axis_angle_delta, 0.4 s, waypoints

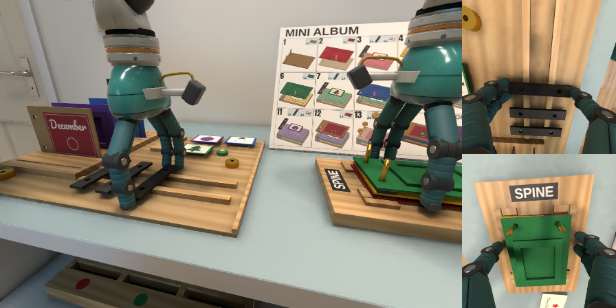R 520 -24 902, 1 -2 -100, 96 27 0, 114, tips 0 -66 145, 12 64 147, -12 65 147. L 368 281 883, 2 0 -100, -96 -27 -1, 95, tips 0 58 146, 12 -54 147, -12 -53 147. Base. Head 30 21. Camera 185 46 1021, 81 47 -36, 50 -87 0

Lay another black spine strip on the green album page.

right position: 0.0 0.0 0.2; gripper: 11.5; thumb: 0.0 0.0 0.0; index: 0.0 0.1 0.0; middle: 0.0 0.1 0.0
left position: 0.0 0.0 0.3; gripper: 7.5; thumb: 0.0 -1.1 0.1; index: 0.0 1.1 0.0; middle: 0.0 0.9 0.0
base: 0.0 0.0 0.0
head: 0.1 -0.1
